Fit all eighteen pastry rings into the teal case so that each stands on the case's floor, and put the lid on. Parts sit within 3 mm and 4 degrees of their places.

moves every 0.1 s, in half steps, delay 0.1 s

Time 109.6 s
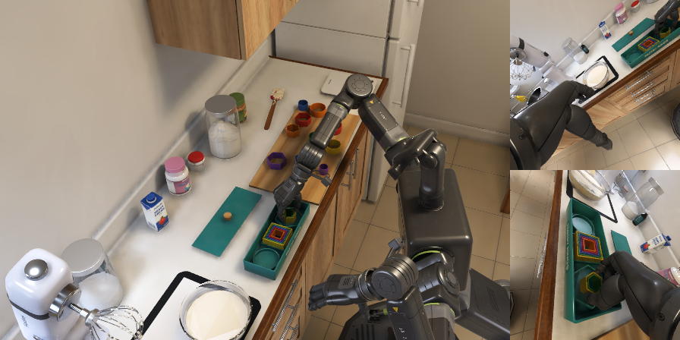C544 R508825537500600499418500443023t514520624i514572625m507545562r490543556l478542551e570759615 L533763410500600500591500457096t515512623i521394624m504394625r487393622l472396602e579778364

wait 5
Rt501510498i502490498
Rt500503500i500497500
Rt500499500i500501500
Rt500499500i500501500
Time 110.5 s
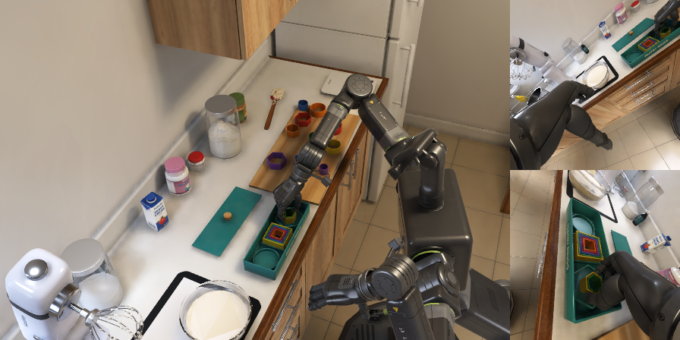C544 R508825536500600499418500443025t514519625i514573625m507545562r490543556l478542551e570759615 L533763410500600500591500458096t515512623i521394624m504394625r487393622l472396602e579778364

Rt500498500i500502500
Rt500498500i500502500
Rt500494500i500506500m500499502r500499502l500499501
Rt500490500i500511500m500499507l500499504
Rt501491500m500499508r500498506l500499503
Rm500499507r500499504l501499505
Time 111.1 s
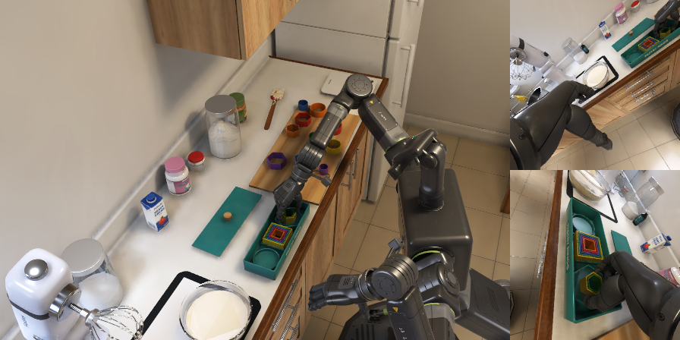C544 R508825537500600499418500443041t515509625i514585625m507544569r490541560l478540554e570759615 L533763410500600500591500458096t515512623i521394624m504394625r487393622l472396602e579778364

Rm500500505
Rr500500502l500500503
Rm500500502r500500502l500500502
R501492502r500500502
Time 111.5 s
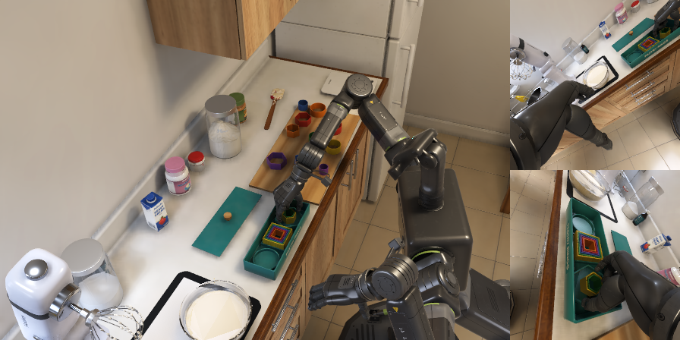C544 R508825537500600499418500443042t515507625i514585625m507544573r490541563l478540557e570759615 L533763410500600500591500458096t515512623i521394624m504394625r487393622l472396602e579778364

R501482502r500500502
R500458503r500500502l501500501
R501438507r500500502e517490504
R503428521501502502500
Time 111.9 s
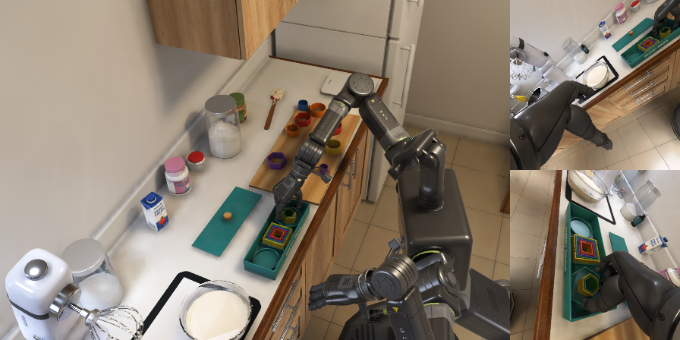C544 R508818537500600499418500443042t515507625i514586625m507543574r490541565l479540559e572757615 L533763410500600500591500457096t515512623i521394624m504394625r487393622l472396602e579778364

R507432542500506500500l500499501
R507450573500512500500
R509472603500516500500
R510490623500518500500
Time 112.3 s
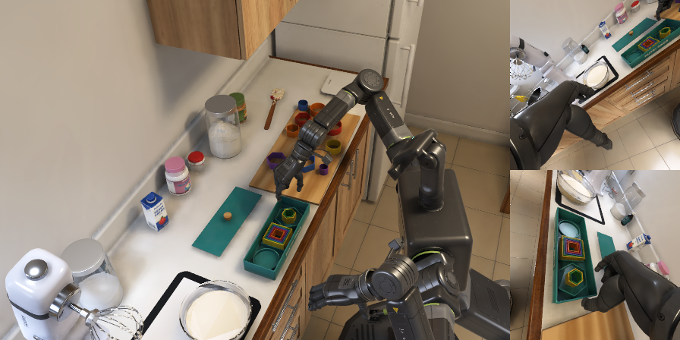C544 R509807550500600500414499449042t515507625i514586625m507543574r490541566l479539560e583759622 L533763410500600500591500457096t515512623i521394624m504394625r487393622l472396602e579778364

R511496633500518500500e574562550
R511500633502520499500e566564541
R510500631502520499500e563564533
R510498628502520499500
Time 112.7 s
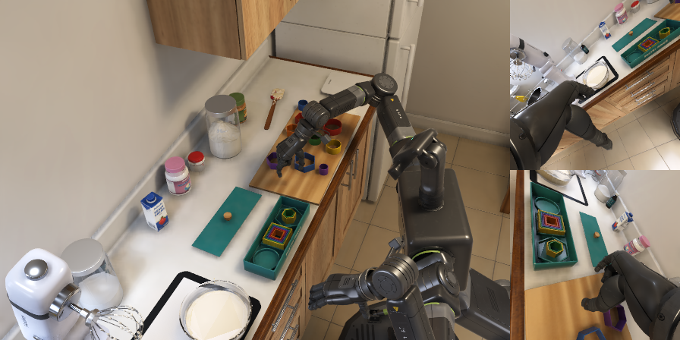C544 R511807577500600499408499461042t515507625i514586625m507543574r490541566l479539560e597772631 L533763410500600500591500457096t515512623i521394624m504394625r487393622l472396602e579778364

R510498631502520499500
R510500631502520499500
R508500630503520500500
R508498630503520500500
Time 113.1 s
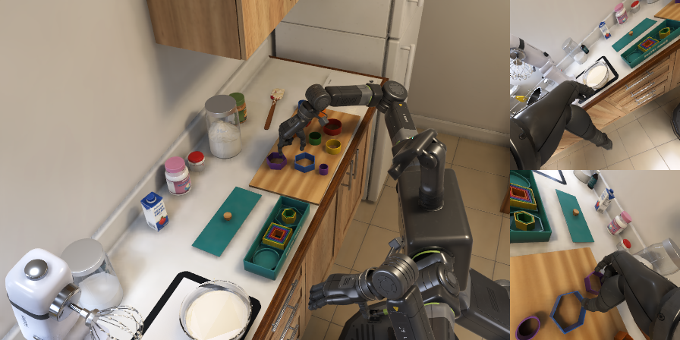C544 R513807604500600499403499475042t515507625i514586625m507543574r490541566l479539560e607782634 L533763410500600500591500457096t515512623i521394624m504394625r487393622l472396602e579778364

R510498631502520499500
R510500628502520499500
R509504627502520499500
R509514621503520500500
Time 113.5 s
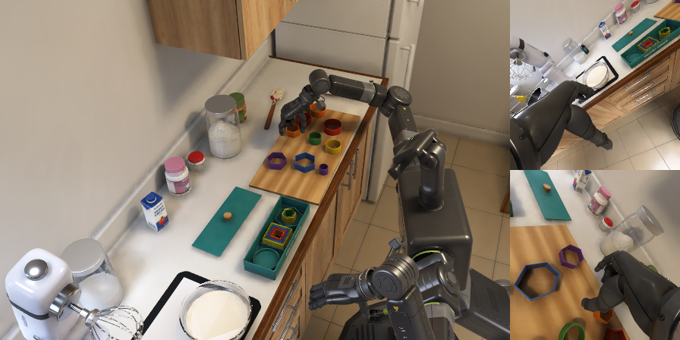C544 R516807631500600499401500489042t515507625i514586625m507543574r490541566l479539560e611788634 L533763410500600500591500457096t515512623i521394624m504394625r487393622l472396602e579778364

R509524608503518500500
R505530577501512502500
R501530547500508500500
R500522521
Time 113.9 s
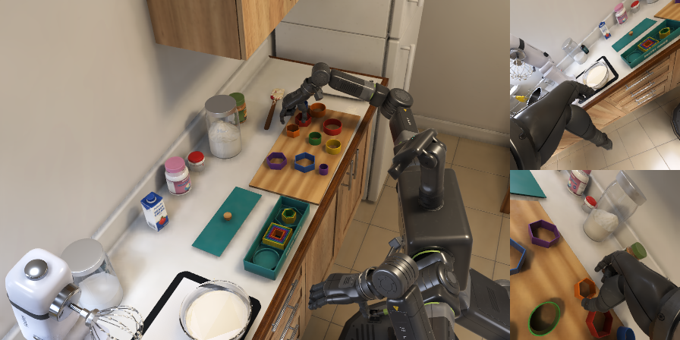C544 R517814649500600499400500498042t515507625i514586625m507543574r490541566l479539560e612790635 L534762410500600500591500458096t515512623i521394624m504394625r487393622l472396602e579778364

R500510506
R500502497503500500500
hold
R499498498
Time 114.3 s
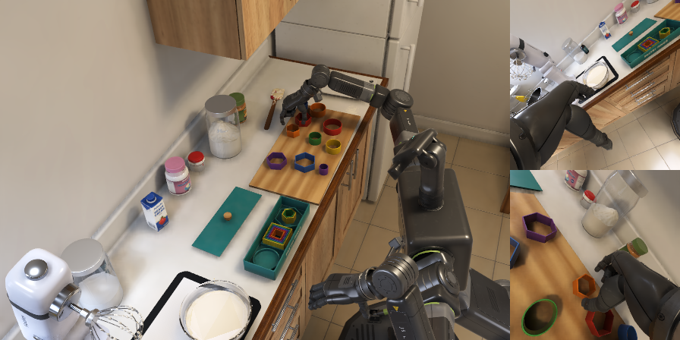C544 R517815649500600500400500499042t515507625i514586625m507543574r490541566l479539560e612791635 L533762410500600500591500458096t515512623i521394624m504394625r487393622l472396602e579778364

hold
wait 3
R499498496
hold
hold
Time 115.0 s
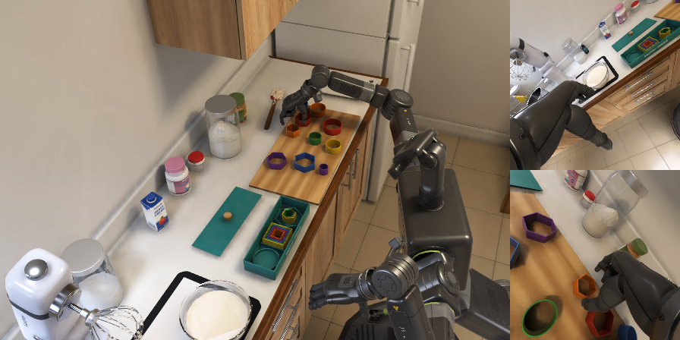C544 R517815648500600500400500499042t515507625i514586625m507543574r490541566l479539560e612790635 L533762410500600500591500457096t515512623i521394624m504394625r487393622l472396602e579778364

hold
R500504500
R500512500500498500500
R500522500
R500526500
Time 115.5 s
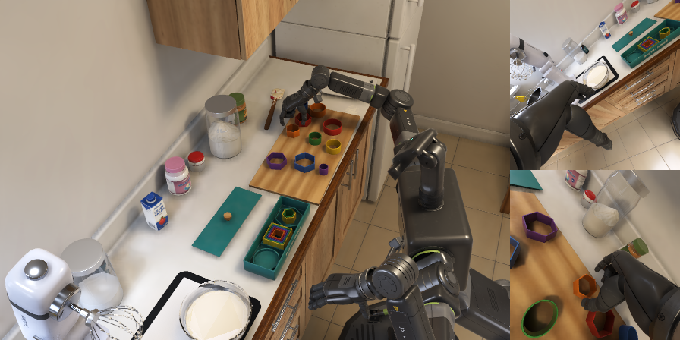C544 R517818649500600500400500498042t515507625i514586625m507543574r490541566l479539560e613791635 L533762410500600500591500457096t515512623i521394624m504394625r487393622l472396602e579778364

R500528500
R500526500
R500518500
R499510498
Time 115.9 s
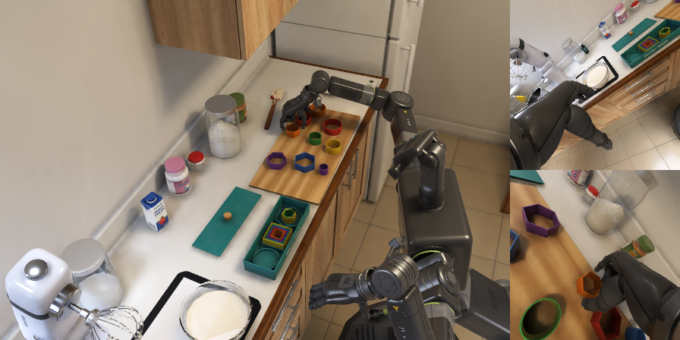C544 R517823649500600500400500498042t515507625i514586625m507543574r490541566l479539560e614793635 L533762410500600500591500458096t515512623i521394624m504394625r487393622l472396602e579778364

R499504498
hold
hold
hold
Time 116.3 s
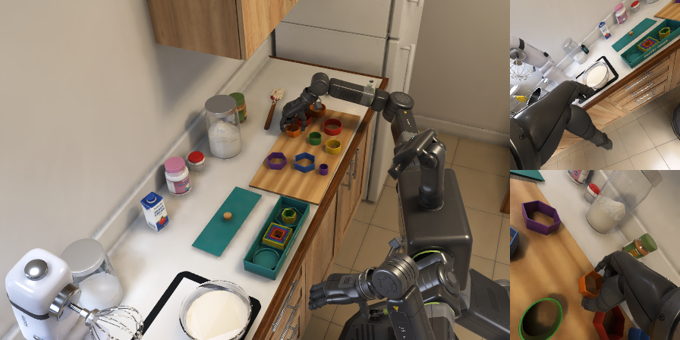C544 R517824649500600500400500498042t515507625i514585625m507543574r490541566l479539560e614793635 L533762410500600500591500458096t515512623i521394624m504394625r487393622l472396602e579778364

Rt500505500i501495500
Rt500510500i501489500
Rt500511500i501488500
Rt500509500i500495500
Rt500498500
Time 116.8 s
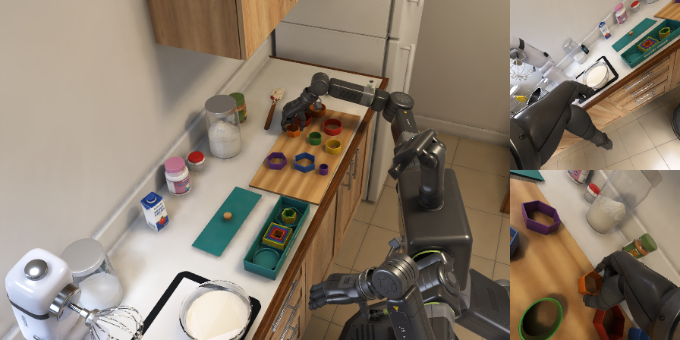C544 R517824649500600500400500498030t515515625i515577626m507543574r490541566l479539560e614793635 L533762410500600500591500458096t515512623i521394624m504394625r487393622l472396602e579778364

Rt500503499i500493499r500500499l500500499
Rt501509499i501487498m500500497r500500497l501500497
Rt501514498i502486497
R502494499m500500497r500500497l501501497
R502488499t501517498i501486498m500500497r500500497l501501497
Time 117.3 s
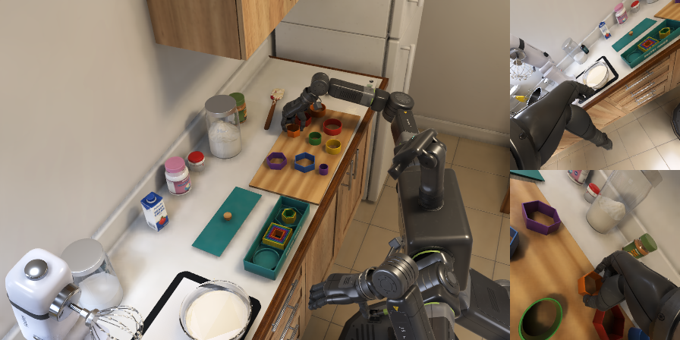C544 R517823649500600500400500498029t515514624i516574625m507543571r490540563l479539557e614793635 L533763410500600500591500458096t515512623i521394624m504394625r487393622l472396602e579778364

R499472498m500500497
R499450498t501516498m500500497r500500497l500500498
R499434490500498500500i502484497m500500497l500500498
R498430476500496500500m500500497r500501497l500500498
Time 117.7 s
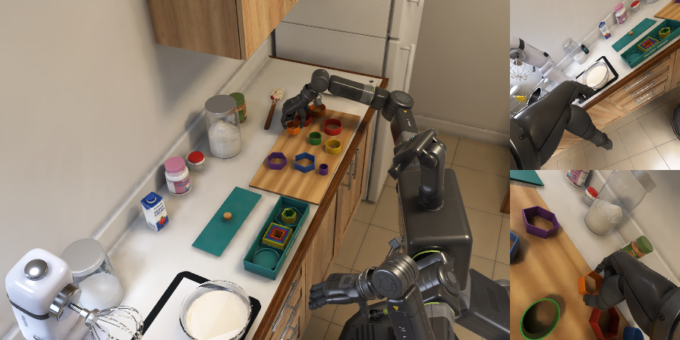C544 R517815648500600500400500497029t515515625i515575626m507544567r490540560l479540554e612790635 L533762410500600500591500458096t515512623i521394624m504394625r487393622l472396602e579778364

R494444447500492500500
R492464414500486500500m500500497r500501498l500501498
R492484389499482498500
R490494374499482498500
